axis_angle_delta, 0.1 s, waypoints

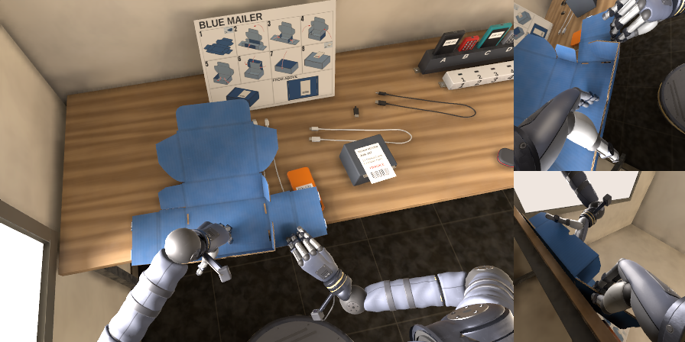R 406 -88 821, 95 17 -25, 15 45 88, 0, tips 15 36 124, 21 49 125, 4 47 124, -12 44 120, -28 88 110. L 444 119 832, -12 23 -97, -50 83 26, 96, tips 16 13 123, 21 -106 124, 2 -109 124, -12 -107 122, -28 -103 103. Base. Camera 189 93 1777, 42 -16 -89, -37 -93 -1

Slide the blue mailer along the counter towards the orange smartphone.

right position: 0.1 0.0 0.0; rotation: 0.01 0.74 0.67 0.2; thumb: -0.2 2.5 -1.2; index: -0.2 -1.9 -0.9; middle: 0.0 -0.2 -0.1; ring: 0.1 -0.2 -0.1; little: 0.0 0.1 0.0
left position: -0.3 0.4 -1.2; rotation: 0.42 0.52 -0.74 3.4; thumb: -0.2 -0.1 0.0; index: 0.0 0.0 0.0; middle: 0.6 0.5 0.3; ring: 0.0 0.0 0.0; little: 0.0 -0.1 0.0
base: 0.0 0.0 0.0
